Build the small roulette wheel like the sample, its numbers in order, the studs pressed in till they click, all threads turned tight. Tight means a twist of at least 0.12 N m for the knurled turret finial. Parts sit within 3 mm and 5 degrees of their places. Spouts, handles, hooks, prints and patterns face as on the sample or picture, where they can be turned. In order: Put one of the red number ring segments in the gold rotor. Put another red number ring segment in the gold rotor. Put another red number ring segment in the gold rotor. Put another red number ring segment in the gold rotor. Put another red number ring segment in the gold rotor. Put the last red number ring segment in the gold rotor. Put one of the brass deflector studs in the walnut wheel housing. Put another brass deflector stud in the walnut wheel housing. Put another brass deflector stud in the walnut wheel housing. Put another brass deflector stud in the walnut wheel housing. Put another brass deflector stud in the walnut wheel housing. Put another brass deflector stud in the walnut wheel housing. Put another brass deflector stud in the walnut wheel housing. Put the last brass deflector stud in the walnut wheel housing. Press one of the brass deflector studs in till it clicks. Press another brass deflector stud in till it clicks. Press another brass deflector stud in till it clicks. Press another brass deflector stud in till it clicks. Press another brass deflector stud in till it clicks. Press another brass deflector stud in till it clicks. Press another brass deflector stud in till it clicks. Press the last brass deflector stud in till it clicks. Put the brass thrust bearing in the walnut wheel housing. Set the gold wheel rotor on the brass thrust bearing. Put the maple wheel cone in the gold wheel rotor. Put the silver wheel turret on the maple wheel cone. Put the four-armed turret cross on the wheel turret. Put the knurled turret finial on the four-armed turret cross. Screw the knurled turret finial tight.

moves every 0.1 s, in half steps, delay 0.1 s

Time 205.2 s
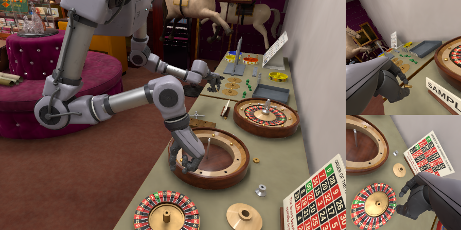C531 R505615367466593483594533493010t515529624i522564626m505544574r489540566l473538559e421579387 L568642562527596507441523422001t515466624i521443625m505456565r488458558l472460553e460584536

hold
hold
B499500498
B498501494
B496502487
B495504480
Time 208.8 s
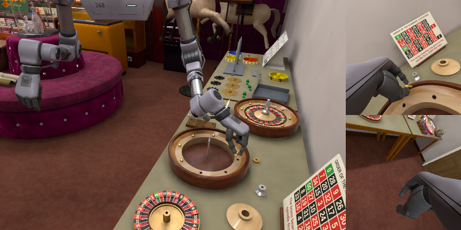C531 R361615461480593532502533406010t515529624i522564626m505544574r489540566l473538559e374579548 L561642416510596474418523552001t515466624i521443626m505456565r488458557l472461552e526584520

Lt502494498 B492506469
Lt501494498 B493505475
B495504483
B497502489
hold
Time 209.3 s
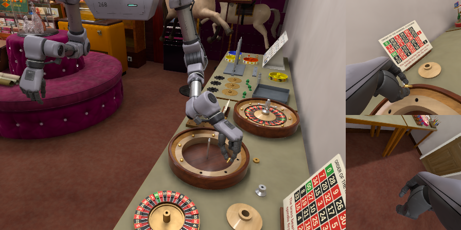C531 R359615473484593534493533406010t515529624i522564626m505544574r489540566l473538559e379579557 L553642409508596473423523559001t515466624i521443626m505456565r488458558l472460553e528584517

hold
hold
hold
hold
hold
L500500500503506493500
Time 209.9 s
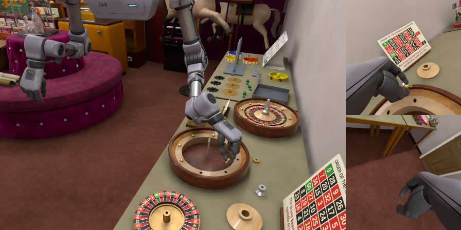C531 R359615473484593534492533406010t515529624i522564626m505544574r489540566l473538559e379579557 L553642409507596472423523560001t515466624i521443626m505456565r488458558l472460553e528584517

L498502499506512487500
L496502499509516479500
L496504499510518475500
L496504499511522470500
L497506500511522470500
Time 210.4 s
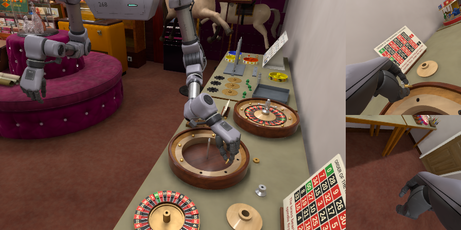C531 R359615473484593534492533406010t515529624i522564626m505544574r489540566l473538559e379579557 L553642409523595478439531573001t515466624i521443626m505456565r488458558l472460553e526585516

L496506502513522472500
L494506501511522473500
L496506499513524472500
L497508500513522472500
L497508500511522473500
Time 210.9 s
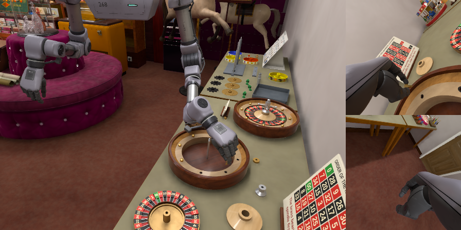C531 R359615473484593534492533406010t515529624i522564626m505544574r489540566l473538559e379579557 L552644409543588482464535587001t515466624i521443626m505456565r488458558l472460553e524585516

L496510502510522472500
L497510503511522470500
L497510500513522472500
L497512500511522473500
L497512500510522475500
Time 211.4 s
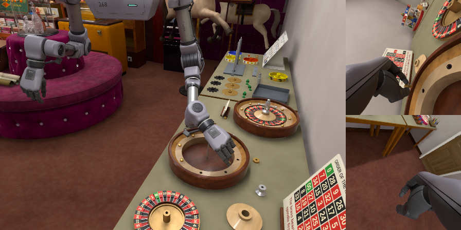C531 R359615473484593534492533406010t515529624i522564626m505544574r489540566l473538559e379579557 L552646409561576480492531595001t515466624i521443626m505456565r488458558l472460553e524585516

L497514503510520478500
L499516502509516479500
L500518500507512485500
L500522500505508491500
L500520500
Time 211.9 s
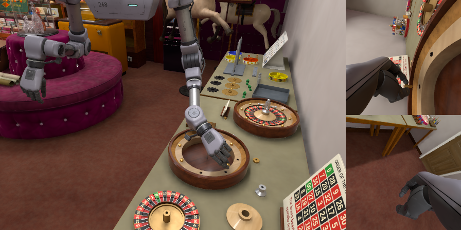C531 R359615473484593534492533406010t515529624i522564626m505544574r489540566l473538559e379579557 L552650409570567477509524597001t515466624i521443626m505456565r488458558l472460553e524585515

L500516500501502498500
hold
hold
hold
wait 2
L499506502
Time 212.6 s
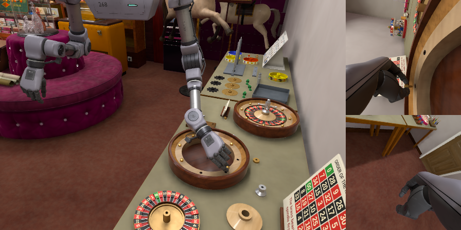C531 R359615473484593534492533406010t515529624i522564626m505544574r489540566l473538559e379579557 L552652409571567477510523597001t515466624i521443626m505456565r488458558l472460553e524585514

L497510500
L497510500
L500508500
L501506498
L503504497
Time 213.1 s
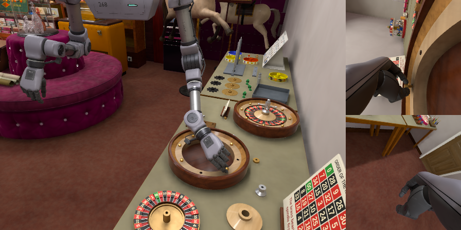C531 R359615473484593534492533406010t515529624i522564626m505544574r489540566l473538559e379579557 L552655410571567477510523597001t515466624i521443626m505456565r488458558l472460553e524585513

hold
L499502502
L496504502
L496506502
L497506500
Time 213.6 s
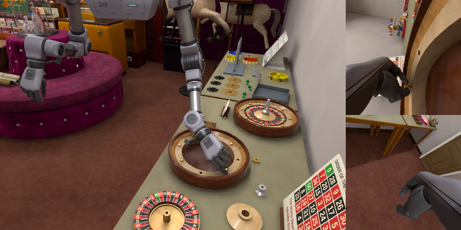C531 R359615473484593534492533406010t515529624i522564626m505544574r489540566l473538559e379579557 L551656409571567477510523597001t515466624i521443626m505456565r488458558l472460553e524586512

L497504500
hold
L499502502
hold
hold
Lt501496499i500504499
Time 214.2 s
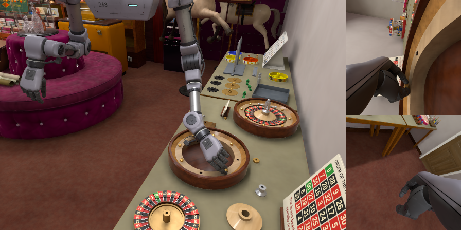C531 R359615473484593534492533406010t515529624i522564626m505544574r489540566l473538559e379579557 L551656410571567477510523597001t515466624i521443626m505456565r488458558l472460553e523586512

Lt500499500i500501500
Lt500501500i500500499
Li500500499
Lt500502500i500499500
Li500499500
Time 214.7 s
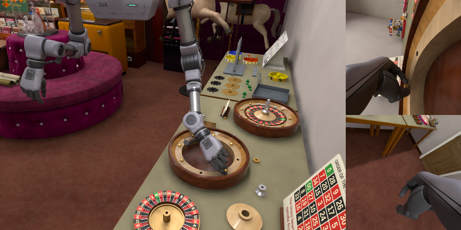C531 R359615473484593534492533406010t515529624i522564626m505544574r489540566l473538559e379579557 L551656410571567477510523597003t514466624i521441626m505456565r488458558l472460553e523586512

Lt500504500i500497500
Lt501506500i500497500
Lt501506500
Lt501506500
hold
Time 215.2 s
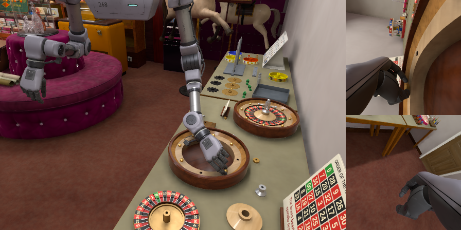C531 R359615473484593534492533406010t515529624i522564626m505544574r489540566l473538559e379579557 L551656410571567477510523597008t514470623i522438626m505456565r488458558l472460553e523586512

Lt502504501
Li500499500
Lt500498501
Lt499496500
L501496498t499498500i500496500m500501503r500501502l500501502
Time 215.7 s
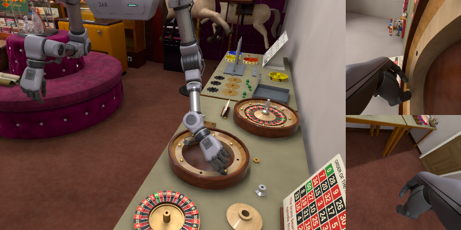C531 R359615473484593534492533406010t515529624i522564626m505544574r489540566l473538559e379579557 L551656410571567477510523597011t515472624i522437626m505456565r488458558l472460553e523586512

L501478498m500501505r500501505l500501504
L503458500i500498500m500500506r500501505l500501504
L517442508505498494500m500500505r500501505l500501504
L536434516511494486500i500501500
L551444526521494481500m500500502
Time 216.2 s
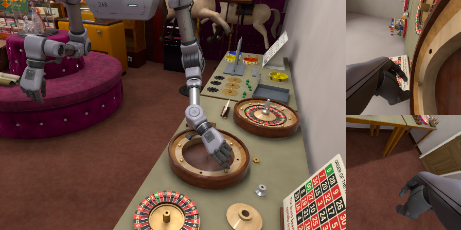C531 R359615473484593534492533406010t515529624i522564626m505544574r489540566l473538559e379579557 L555645411574565480509519598011t515472624i522434626m505456573r489460565l473462559e525585518

L562460535528494479500r500500501
L564476539530494478500m500500501
L560482541532494480500
L554486541534494481500
L551490542534496484500
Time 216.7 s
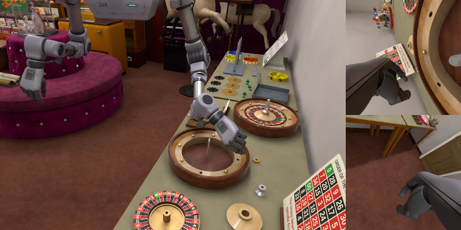C531 R359615473484593534492533406010t515529624i522564626m505544574r489540566l473538559e379579557 L571637423585553501505490599011t515472624i522435626m505456574r489460566l473462559e532582522

L547494541534498486500
L543496542536500488500
L539498544538500492500
L536498542539502493500
L533498539538504495500
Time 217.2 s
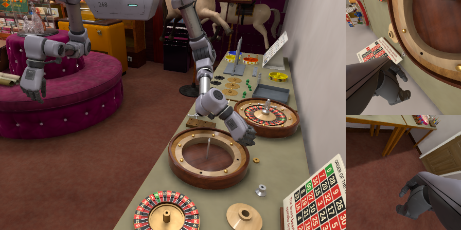C531 R359615473484593534492533406010t515529624i522564626m505544574r489540566l473538559e379579557 L583636434589542516504458591011t515472624i522435626m505456574r489460566l473462559e539578523

L528500541538504497500
L526502541537506499500
L521502538536508501500
L518504538536508503500
L518504538536508506500
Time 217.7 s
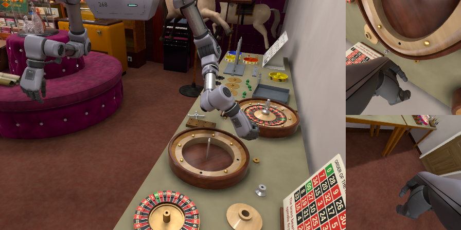C531 R359615473484593534492533406010t515529624i522564626m505544574r489540566l473538559e379579557 L589636445591535523509430571011t515472624i522435626m505456574r489460566l473462559e545575525

L515504535536510506500
L511504534535512508500
L508506535534512509500
L509506533532514511500
L504506529531514512500
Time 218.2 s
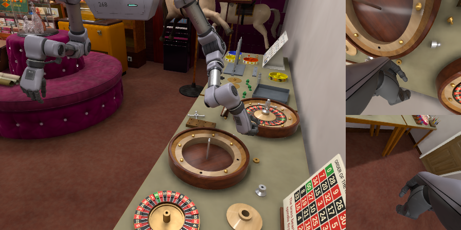C531 R359615473484593534492533406010t515529624i522564626m505544574r489540566l473538559e379579557 L592638455591534524522413543011t515472624i522435626m505456574r489460566l473462559e551571526

L503506528530514514500
L500508528529516515500
L500506528529518515500
L499506527527518517500
L495506525527516517500
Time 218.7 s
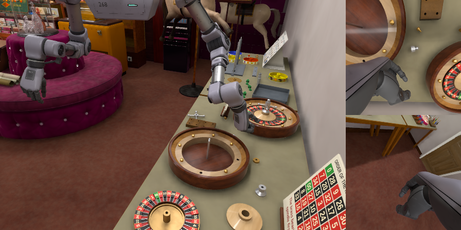C531 R359615473484593534492533406010t515529624i522564626m505544574r489540566l473538559e379579557 L592640462589541519539409514011t515472624i522435626m505456574r489460566l473462559e556567527

L495508525526518519500
L491508524525518520500
L491508524524520522500
L491508521524520522500
L490508522522520523500
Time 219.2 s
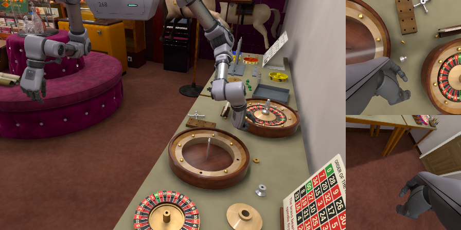C531 R359615473484593534492533406010t515529624i522564626m505544574r489540566l473538559e379579557 L590642468583553514555418485011t515472624i522435626m505456574r489460566l473462559e560563527

L488506521520520524500
L486506520520520524500
L486508517518522525500
L483508515515522525500
L482508519515522525500
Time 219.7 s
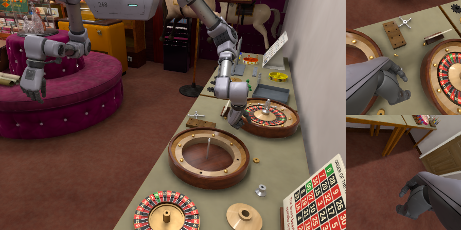C531 R359615473484593534492533406010t515529624i522564626m505544574r489540566l473538559e379579557 L585645473572569509566436460011t515472624i522435626m505456574r489460566l473462559e563560526

L481506518515520525500
L482506516514520527500
L480506515513522529500
L480506515511522527500
L476508514510522529500
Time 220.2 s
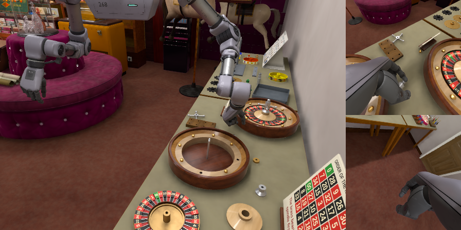C531 R359615473484593534492533406010t515529624i522564626m505544574r489540566l473538559e379579557 L579647477555584505568459440011t515472624i522435626m505456574r489460566l473462559e566558526

L476508514510520529500
L476508514509520530500
L478506511507520529500
L487504507505512517500
L495502503502504507500
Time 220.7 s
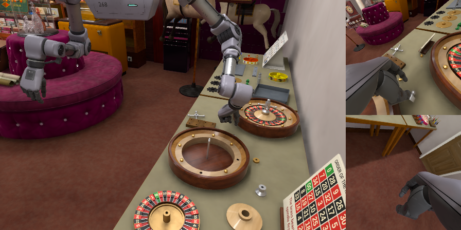C531 R359615473484593534492533406010t515529624i522564626m505544574r489540566l473538559e379579557 L573649480534594504564480426011t515472624i522435626m505456574r489460566l473462559e567557525

hold
hold
hold
hold
L489504504501508511500
L478508508504518524500
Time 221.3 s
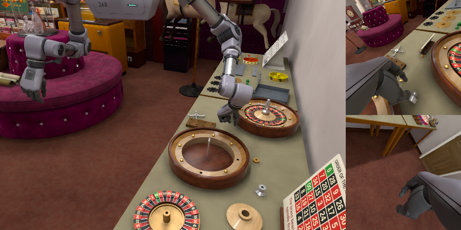C531 R359615473484593534492533406010t515529624i522564626m505544574r489540566l473538559e379579557 L572649481533594504564481426011t515472624i522435626m505456574r489460566l473462559e567557525

L473512511504522529500
L471514513505520532500
L474520513503518531500
L477526510501516527500
L482534506502512520500
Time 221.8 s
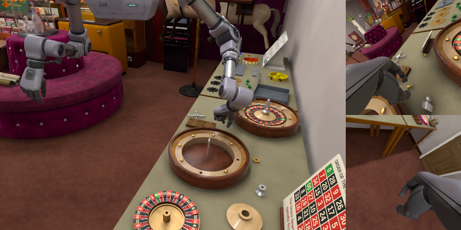C531 R359615473484593534492533406010t515529624i522564626m505544574r489540566l473538559e379579557 L565654484507600503552499415011t515472624i522435626m505456574r489460566l473462559e563561524

L489534504501508511500
L493528502501504506500
L499518502
L500508500
hold
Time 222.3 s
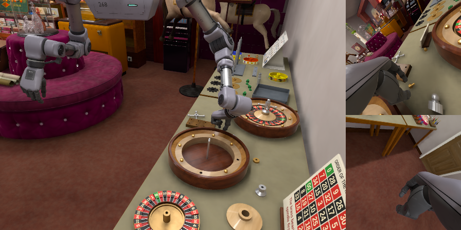C531 R359615473484593534492533406010t515529624i522564626m505544574r489540566l473538559e379579557 L562661484499600504547504412011t515472624i522435626m505456574r489460566l473462559e557567522

hold
hold
hold
L497508507500506500500
L494514513499512502500
L490518515499512502500
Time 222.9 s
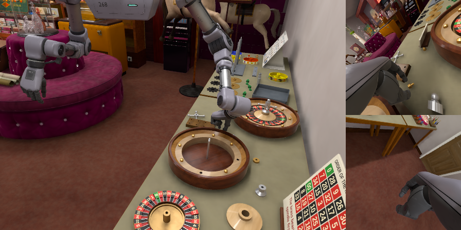C531 R359615473484593534492533406010t515529624i522564626m505544574r489540566l473538559e379579557 L561662486499600503544504410011t515472624i522435626m505456574r489460566l473462559e555568523

L494518513500512500500
L497522507
L497524503
L500520500
L500512500
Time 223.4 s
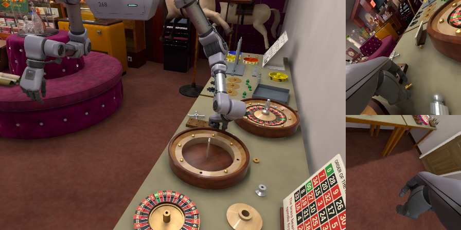C531 R359615473484593534492533406010t515529624i522564626m505544574r489540566l473538559e379579557 L560668488498600504539504408011t515472624i522435626m505456574r489460566l473462559e550572522

L500506500
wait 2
Lt501500501i500503500
Lt500496501i499506500
L499502502500500500500t500496500
Lt500494500i499506500
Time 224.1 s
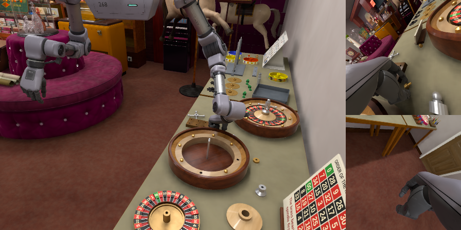C531 R359615473484593534492533406010t515529624i522564626m505544574r489540566l473538559e379579557 L561668487499600503539503408007t515470625i522439626m505456574r489460566l473462559e550573522

Lt500493500i499506500
Li499506500
Lt501496498i500504498
L497504503t502492497i500508497m500500498r500500498l500500499
Lt502489496i499509496m500500497r500500497l500500497
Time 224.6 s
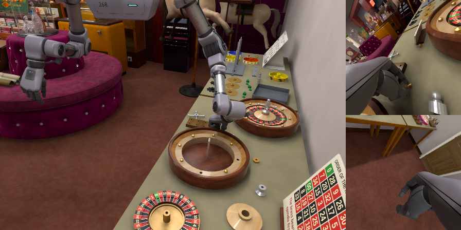C531 R359615473484593534492533406010t515529624i522564626m505544574r489540566l473538559e379579557 L561668487499600503539503408003t514468625i521443626m505456574r489460566l473462559e550573522

Lt502489497m500500497
Lt502489497m500500497r500500497
Li499509497m500500497r500500497l500500498
Lm500500497l500500498
L499500502m500500497r500500497l500500498
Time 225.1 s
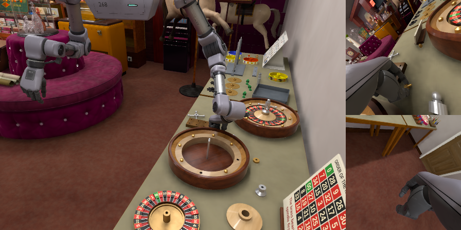C531 R359615473484593534492533406010t515529624i522564626m505544574r489540566l473538559e379579557 L561668487499600503539503408001t514467624i521444626m505456569r489460561l473462555e550573522

L499488502m500500497l500499498
L502476504
L525478517500494500500m500500497r500499498l500499498
L543488532500488500500
L553494540500486500500
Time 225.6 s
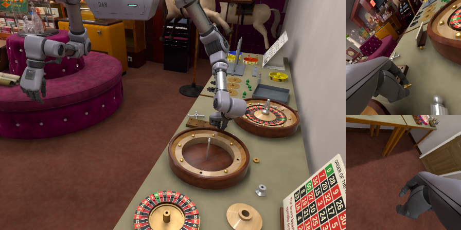C531 R358615473484593534492533406010t515529624i522564626m505544574r489540566l473538559e379579557 L563665490499600503541503409001t513466624i521444626m505456565r488459558l473461552e556567525

L545500537500488500500m500499498r500499499l500499499
L528510523
L509520508
L498520499
L498514499
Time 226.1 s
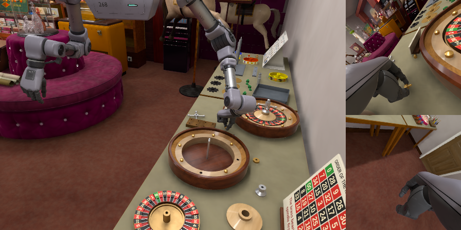C531 R359615473484593534492533406010t515529624i522564626m505544574r489540566l473538559e379579557 L571667496499600503547503412002t513466624i521444626m505455562r488458556l472460551e558565525

L500506500
hold
hold
Lt503493498i499507497r500499499
Lt501498499i500502499r500499500
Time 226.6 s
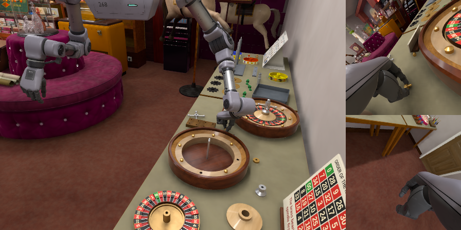C531 R359615473484593534492533406010t515529624i522564626m505544574r489540566l473538559e379579557 L571668496499600503547503412002t513466624i521444626m505455562r488458556l472460551e558566524

Lt500501500i500499500r500501500
Lr500501501
Lt500501500i500499500
Li500499500
Lt500503500i500497500
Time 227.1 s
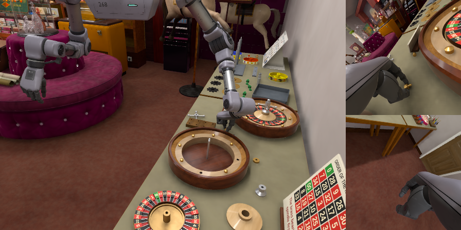C531 R359615473484593534492533406010t515529624i522564626m505544574r489540566l473538559e379579557 L571668496499600503547503412005t513469624i521442626m505455562r488458557l472460551e558566524

Lt501506500i501492500m500501503r500501502l500501502
Lt501505500i501493500m500501506r500501505l500501504
Lt501503500m500500507r500501505l500501504
Lt501501500i500499500m500500506r500501506l500501505
Lm500500506l500501504
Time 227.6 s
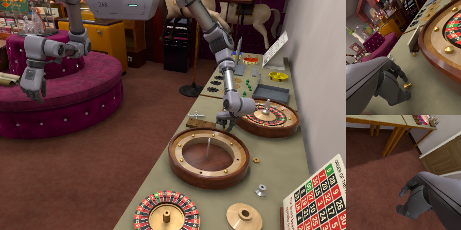C531 R359615473484593534492533406010t515529624i522564626m505544574r489540566l473538559e379579557 L571668496499600503547503412013t514473624i522434626m505456570r489460563l473462556e558566524

Lr500500503l500501503
hold
Lm500500501r500500501l500500501
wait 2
L500480500t500501500
L501458498501500498500
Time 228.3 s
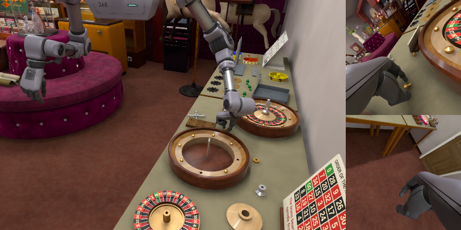C531 R359615473484593534492533406010t515529624i522564626m505544574r489540566l473538559e379579557 L571668496499600503547503412013t515474624i522435626m505456574r489460566l473462559e559565525

L503442497502498491500t501500500
L499442494505494484500t500499500
L498462490507492475500
L499486489508492471500t500499500
L497504487507494472500t500499500
